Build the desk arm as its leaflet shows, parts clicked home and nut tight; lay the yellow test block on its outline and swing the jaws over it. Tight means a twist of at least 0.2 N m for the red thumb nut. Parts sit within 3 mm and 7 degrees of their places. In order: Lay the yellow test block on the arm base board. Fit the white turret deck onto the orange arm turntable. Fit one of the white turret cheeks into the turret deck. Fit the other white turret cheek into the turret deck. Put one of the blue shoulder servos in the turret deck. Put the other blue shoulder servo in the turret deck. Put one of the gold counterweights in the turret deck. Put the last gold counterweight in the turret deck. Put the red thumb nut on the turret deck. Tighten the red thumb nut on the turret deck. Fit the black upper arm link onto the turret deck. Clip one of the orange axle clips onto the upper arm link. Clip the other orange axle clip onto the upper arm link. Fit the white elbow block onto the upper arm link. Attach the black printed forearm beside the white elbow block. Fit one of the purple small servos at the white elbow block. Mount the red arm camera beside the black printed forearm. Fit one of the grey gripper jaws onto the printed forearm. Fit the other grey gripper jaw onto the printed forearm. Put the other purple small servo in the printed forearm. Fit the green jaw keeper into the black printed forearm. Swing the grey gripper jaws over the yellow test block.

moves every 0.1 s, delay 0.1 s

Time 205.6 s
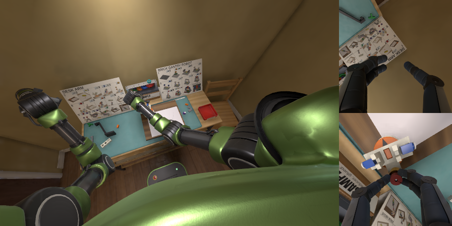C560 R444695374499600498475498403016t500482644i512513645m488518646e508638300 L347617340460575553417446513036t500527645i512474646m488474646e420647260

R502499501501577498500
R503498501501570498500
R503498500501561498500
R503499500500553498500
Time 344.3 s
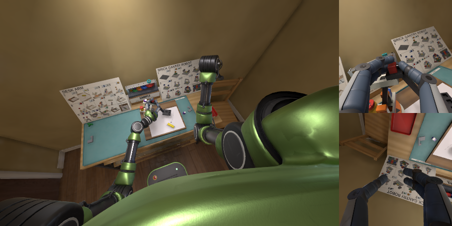C560 R564632396507592538420528447034t500474645i512525647m488525646e548647305 L472666371509497600593536493013t500515645i512489644m488480647e444656231

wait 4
Lt500498499m500506498
Lt500499500m500501500
Lt500501500i500498500m500498500
Lt500503500i500497500m500497500
Lt500504500i500495500m500497500
Lt500507500i500493501m500495500
Lt500506500i500493502m500497500
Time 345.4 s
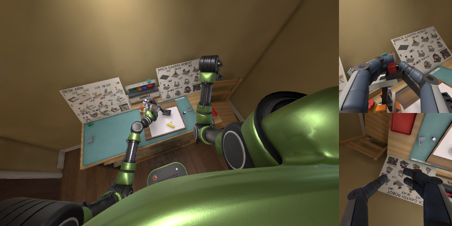C560 R564632396507592538420528447034t500474645i512525647m488525646e547647305 L472666371509497600593536493020t500519645i512485644m488477647e444656231

Li500494502m500501500
Lt500502500i500496501
hold
Li500498500
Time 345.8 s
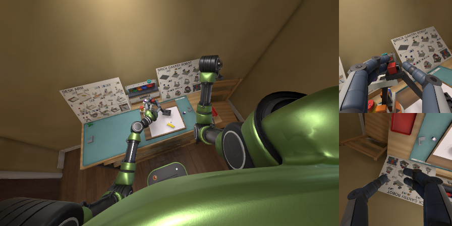C560 R564632396507592538420528447034t500474645i512525647m488525646e547647305 L472666371509497600593536493029t500524645i512478646m488477647e444656231

hold
L500500494
L500500486
L500497477
L500493470
L500481470500501500500
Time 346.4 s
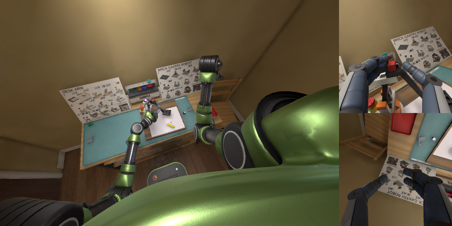C560 R564632396507592538420528447034t500474645i512525647m488525646e547647304 L472666367509497600593536493030t500524645i512477646m488476647e444656225

L499463477501502499500
L499442487501503499500
L499426496501503499500
L499417502
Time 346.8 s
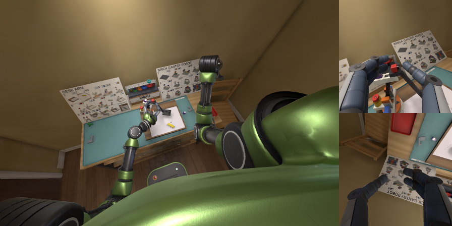C560 R564632396507592538420528447034t500474645i512525647m488525646e547647305 L472657361510497599593536491030t500524645i512477646m488476647e444656221

L500413504500500501500
L499420504499498501500
L500434502499497501500
L499454501500497500500
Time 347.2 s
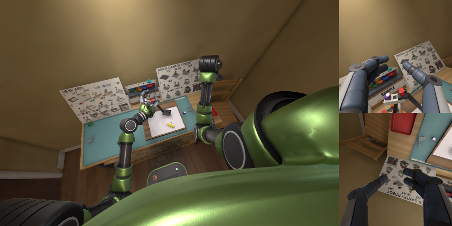C560 R564632396507592538420528447034t500474645i512525647m488525646e547647305 L472629362511497599593536490030t500524645i512477646m488476647e444656229

L499473499
L499487499
hold
hold
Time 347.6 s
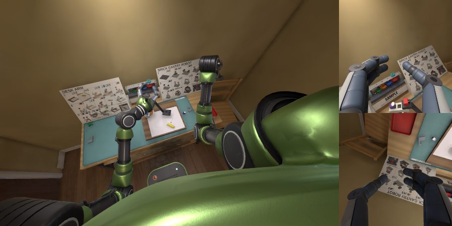C560 R564632396507592538420528447034t500474645i512525647m488525646e547647305 L472620363509497600593536492030t500524645i512477646m488476647e444656232

hold
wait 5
R500501499 L499501498
R500506499e500507501 L499507498e500507501
R500514498e500515501 L499515498e500515501
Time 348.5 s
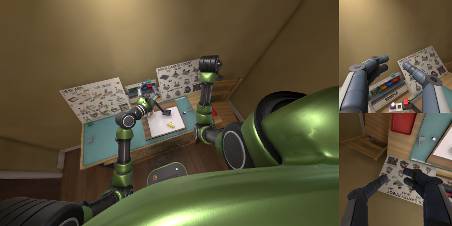C560 R564632396507592538420528447034t500474645i512525647m488525646e547647304 L472620363509497600593536493030t500524645i512477646m488476647e444656232

R500523498e500524500 L500524498e500524501
R499531498e500529498 L500531499e500528499
R499534499e500531496 L500534499e500529498
R499533499e500530497 L500533499e500529499
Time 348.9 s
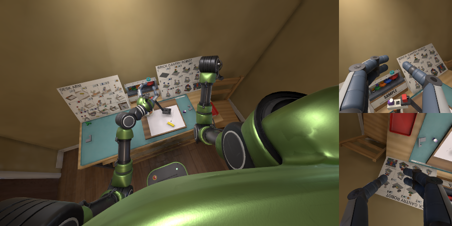C560 R564633396507592538420528447034t500474645i512525647m488525646e547647304 L472621363509497600593536493030t500524645i512477646m488476647e444656232

R500530499e500529499 L500530498e500529500
R500528498e500529501 L500528498e500529501
R500528498e500529501 L499528498e500529501
R500527499e500529501 L499528498e500529501
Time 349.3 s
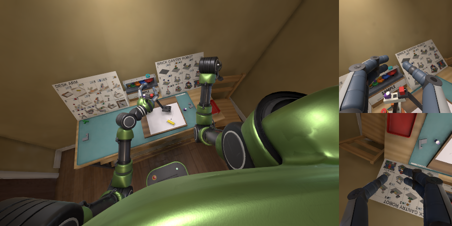C560 R564633396507592538420528447034t500474645i512525647m488525646e548646303 L472622363509497600593536493030t500524645i512477646m488476647e444655231

R499527499e500529501 L499528499e500529502
R499527499e500529502 L500527499e500529502
R499524499e500528504 L500524499e500529504
R500517499e500522505 L500517498e500524505
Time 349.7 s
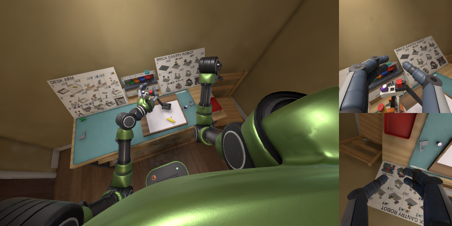C560 R564633396507592538420528447034t500474645i512525647m488525646e547647304 L472621363509497600593536493030t500524645i512477646m488476647e444656232

hold
hold
hold
hold
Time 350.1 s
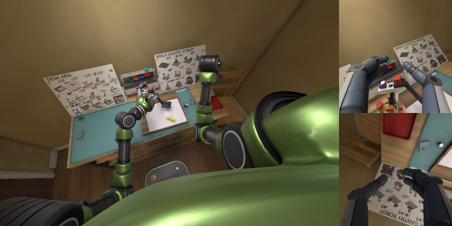C560 R564631396507592538420528447034t500474645i512525647m488525646e547646305 L472620363509497600593536493030t500524645i512477646m488476647e445656232

L509509500498502501500
L520519502496504502500
L537533506492509504500
L551545508488513505500t500501500i500499500m500500499
L561553509485518507500
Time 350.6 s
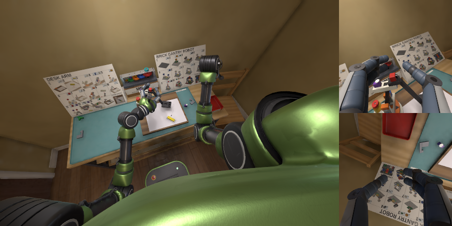C560 R564632396507592538420528447034t500474645i512525647m488525646e548647305 L479626364514502599592538486030t500524645i512477646m488477647e445656235

L566558510483521507500t500502500i500498500m500499499
L567559510481524508500
L568560510481526508500m500498500
L567559510480527507500t500501500
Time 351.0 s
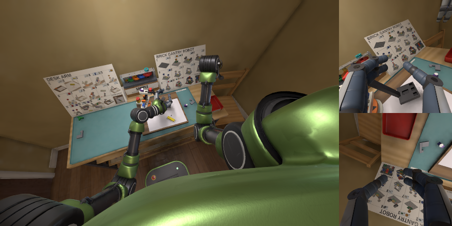C560 R564632396507592538420528447034t500474645i512525647m488525646e547647305 L500644367534521592583540460033t500526645i512475646m488476646e448654246

R499499498 L568559510481527507500
L568559511482526506500
L566558511484524505500
L560553511486520503500
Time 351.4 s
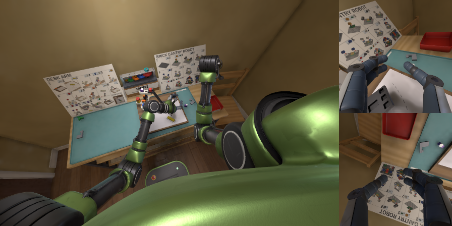C560 R564632396507592538420528447034t500474645i512525647m488525646e547647305 L521664371555541573565534432034t500526645i512475646m488475646e455648263

L550546512489515502500
L537536512493509502500
L526527513
L515517509
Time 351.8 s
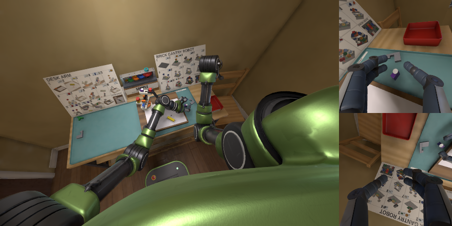C560 R564632396507592538420528447034t500474645i512525647m488525646e547647304 L537678374564549558552528419034t500527645i512475646m488475646e462640276

hold
hold
hold
hold
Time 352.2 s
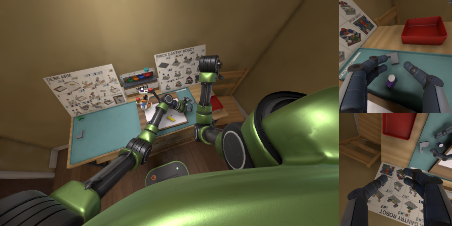C560 R564632396507592538420528447034t500474645i512525647m488525646e547647304 L540682377565550557551527419034t500527645i512475646m488475646e464638278

hold
L502502502t500498500i500501500m500501500
L505505505t500493498i500505499m500505499
L509508509501500499500t500497499i500502500m500501500
L511511511t500492498i500506499m500506499
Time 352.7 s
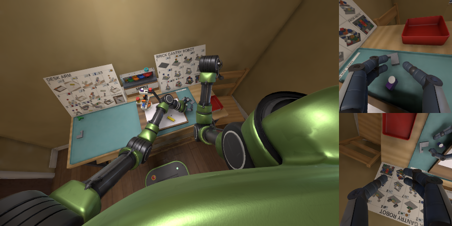C560 R564632396507592538420528447034t500474645i512525647m488525646e547647304 L541683378565550558551527419027t500522644i512478646m488477646e465637281

L511512510t500503501i500499501m500499501
L509510508
L506506505
Lt500502501
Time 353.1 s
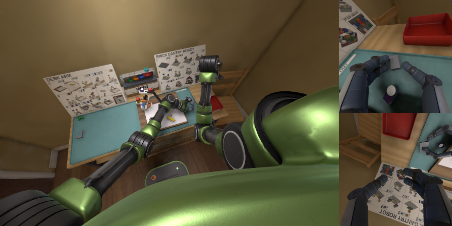C560 R564632396507592538420528447034t500474645i512525647m488525646e547647304 L544687381565549558552527419029t500524645i512477647m488477647e467632285

hold
hold
hold
Lt500497500i500504500m500504500
Lt500496500i500505500m500505500
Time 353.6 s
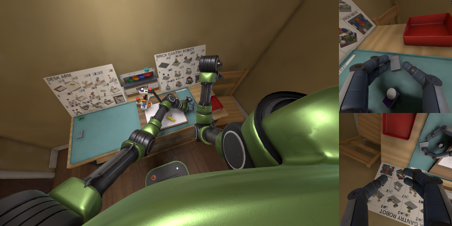C560 R564632396507592538420528447034t500474645i512525647m488525646e547647305 L545687382565549558551527419029t500524645i512477647m488477647e468631287

L499501499t500496500i500505500m500505500
Lt500496500i500505500m500505500
Lt500496500i500505500m500505500
Lt500495500
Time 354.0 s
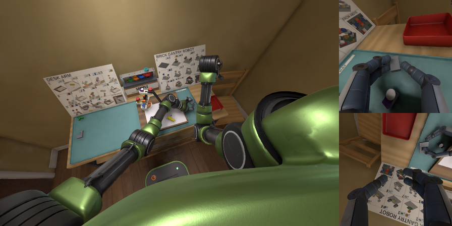C560 R564632396507592538420528447034t500474645i512525647m488525646e547647304 L545687382565549558551527419019t500520645i512483647m488483647e468631287

Lt500498499i500502499m500502499
Lt500492497i500505498m500506498
Lt500487494i500509496m500511495
Lt500486494i500510496m500513495
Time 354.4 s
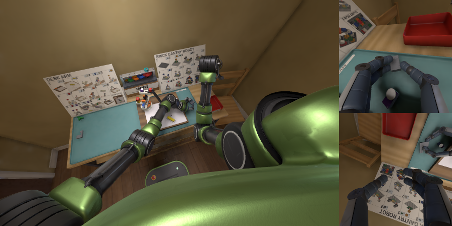C560 R564632396507592538420528447034t500474645i512525647m488525646e547647304 L545687382565549558551527419015t500518645i512487646m488484647e468631286

Lt500490496i500505498m500512495
Lt500497499i500498501m500510497
Lt500499500i500494502m500508497
Lt500499500i500495502
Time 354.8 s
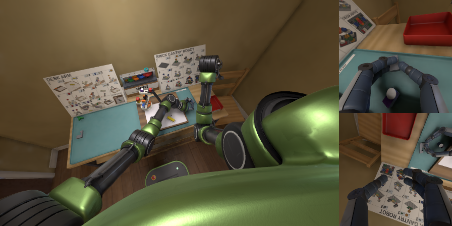C560 R564632396507592538420528447034t500474645i512525647m488525646e547647304 L545687382565549558552528419010t500515644i512493643m488483647e468631286

Lt500497499i500498501m500509497
Lt500496499
hold
hold
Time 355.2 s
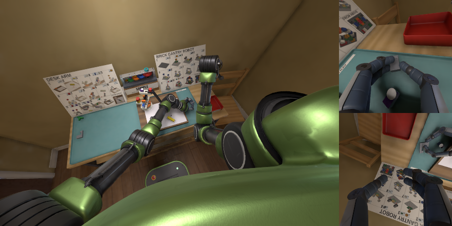C560 R564632396507592538420528447034t500474645i512525647m488525646e547647304 L545687382565549558551528419012t500516644i512490645m488483646e468631286

hold
L499490498
L499480498501499500500
L494468495507496498500
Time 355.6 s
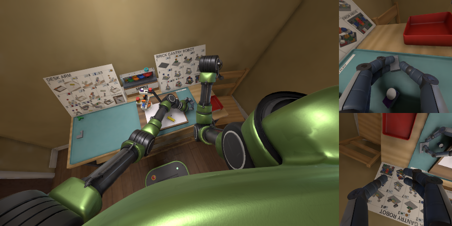C560 R564632396507592538420528447034t500474645i512525647m488525646e547647304 L545687382565550558551528419012t500516644i512490645m488484646e468631286

R498499497 L487460491515493496500
R491501492500498503500 L475454483527488495500t500495499i500501500
R482503485500496506500 L463450476537484495500t500493498i500503499m500510497
R467508474498491515500 L448454468544485497500t500491497i500504499m500512496
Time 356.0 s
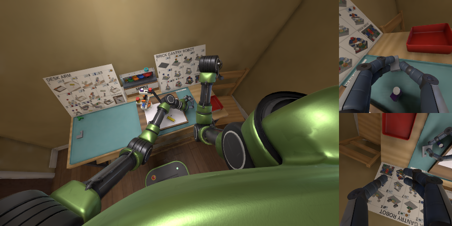C560 R562632395505592538420527446034t500474645i512525647m488525646e547647303 L540675379561537570559539429012t500516645i512490645m488484646e461644269

R453512464497486523500t500502500i500498500m500498500 L433461461547489500500t500490496i500505498m500513495
R443516456495482532500t500503499i500497499 L421472458545501503500t500489495i500504498m500515494
R437518451493480539500t500501500i500498500m500499500 L415481457540514506500i500503498
R434519449491479544500t500503500i500498500m500498500 L413487458533527507500t500489496i500503499m500516494
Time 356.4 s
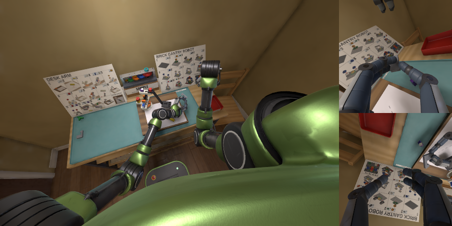C560 R551635387483592535423511437031t500476645i512523646m488524646e548650298 L524663371554504584564562455008t500515644i512495643m488483647e452653251

R432520448489479547500t500510497i500493498m500493498 L414490459527536507500m500517494
R432520448488481547500t500501500i500499500m500499500 L425492463520536504500
R432520449488482545500t500507498i500493499m500494499 L439494469514530502500
R438519455489486538500t500498501i500501501m500501501 L459496478509520500500
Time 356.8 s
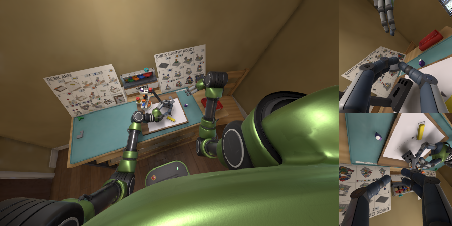C560 R526642369433572516447467422022t500481644i512519646m488520646e550654281 L496660357580486558544580459006t500514644i512498642m488482647e444654246

R444517464491489530500t500497502i500502501 L477497487t500492497i500499501m500517494
R454516476494493520500 Li500498501m500516494
R463514486 Lt500496499i500496501m500513495
R476511494t500499500 Lt500500501i500493503m500510497
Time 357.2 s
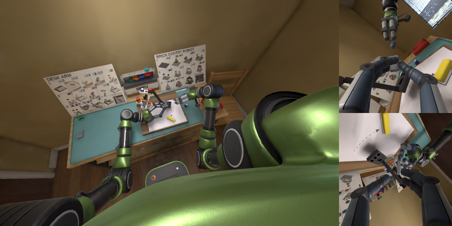C560 R511647359414551502468448421024t500479645i512520646m488520646e549656271 L489659353587483547539582459007t500514644i512497643m488482647e442654248

R486506497
hold
Lm500508497
Li500499500m500506498
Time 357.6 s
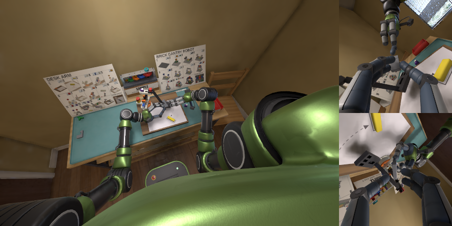C560 R504650358412547500471446421025t500478645i512520647m488520646e549656268 L489659353587483546539583459013t500517646i512491645m488484647e442653248

R500500499 Li500499500
Rt500502500i500498500m500499500 Lt500497499m500505498
R496502501498500500500t500503499i500497499m500498500 Li500499500
R492503502497499500500t500501500i500499500m500499500
R486506503496498500500t500504499i500497499m500497499 Lm500506498
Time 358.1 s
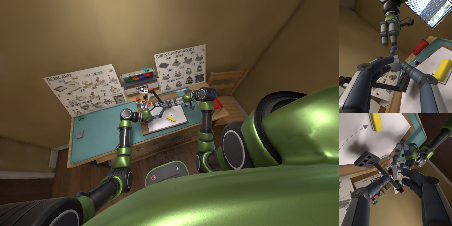C560 R503650358412547499471444422022t500480645i512519646m488519646e548656269 L489659353587483546539583459013t500518646i512489646m488484647e442654248

R483509502496498500500t500500501i500500501m500500501
R482510500 Lt500496498
R484510498m500501501 Li500501500
R489506497 Lm500507498
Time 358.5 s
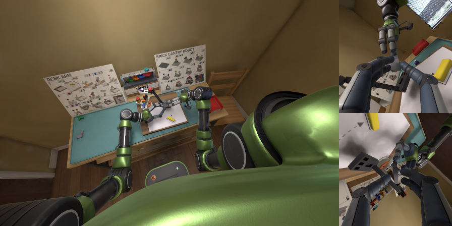C560 R498653359412547496473442423022t500480646i512519647m488519647e548656270 L489659353587483546539582459013t500517645i512489646m488484647e442653248

Lt500495498i500502499
Lt500494498m500508497
R499500499
Rt500504500i500496500m500496500 Lm500509497
Rt500506500i500494500m500494500
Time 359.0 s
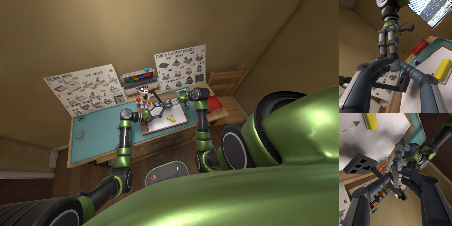C560 R497654358412547496473442424022t500480646i512519647m488519647e548656270 L489659353587483546539583459012t500517645i512491645m488484647e442654248

Rt500506500i500494500m500494500
Rt500506499i500494499m500494499
Rt500506499i500494499m500494499
Rt500501500i500499500m500494500
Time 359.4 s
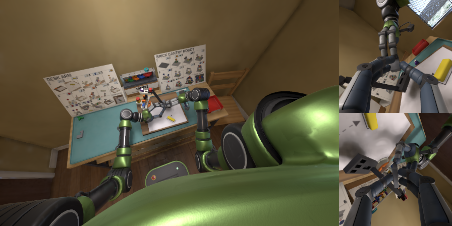C560 R497654358412547496473442424009t500487646i512513647m488513647e548656270 L489659353587482546539583459012t500517645i512491645m488484647e442653248

Rt500505498i500496498m500496499
Rt500511495i500491496m500493496
Rt500517491i500487494m500489494
Rt500516492
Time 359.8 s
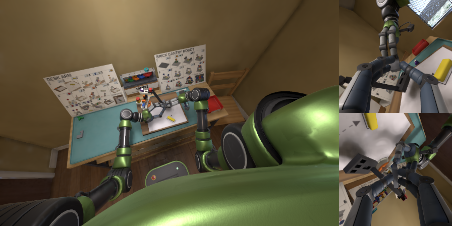C560 R497654358412547496473442424007t500488645i512512647m488511647e548656270 L489659353587482546539582459012t500517645i512491645m488484647e442653248

Rt500515493i500487495m500488495
hold
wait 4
R500498499
hold
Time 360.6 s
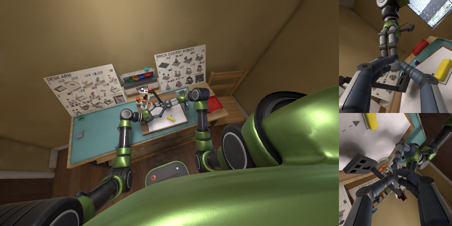C560 R497654358412547496473442424006t500489645i512512647m488511646e548656270 L489659353587482546539583459012t500517645i512491645m488484647e442653248

hold
hold
Lt500496499m500508497
Lt500498500m500503499
Lt500501500i500499500m500499500
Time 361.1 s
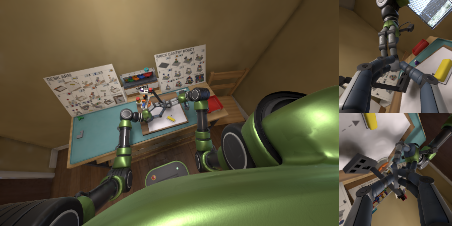C560 R497654358412547496473442424006t500489644i512512647m488511646e548656270 L489659353587482546539583459012t500517645i512491645m488484647e442653248

Lt500502500i500498500m500498500
Lt500503500i500496500m500497500
Lt500504500i500495501m500496500
Lt500504500i500491501m500496500
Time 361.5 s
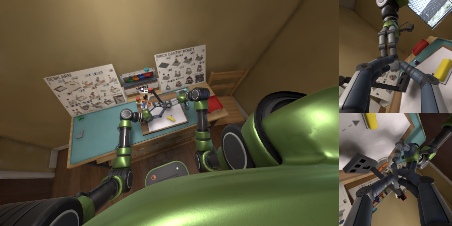C560 R497654358412547496473442424006t500489644i512512647m488511646e548656270 L489659353587483546539582459017t500519645i512488645m488481647e442653248

Lt500503500i500491501
Lt500502500i500493501
Li500496501
hold
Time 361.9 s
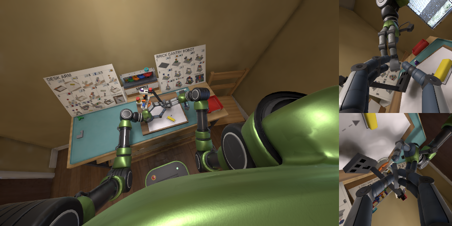C560 R497654358412547496473442424006t500489644i512512647m488511646e548656270 L489659353587483546539582459027t500523645i512480646m488477647e442654248

Rt500513494i500486494
L499499499i500499500
L494500496
L486502492
L478504487498499501500
L471505484495496503500
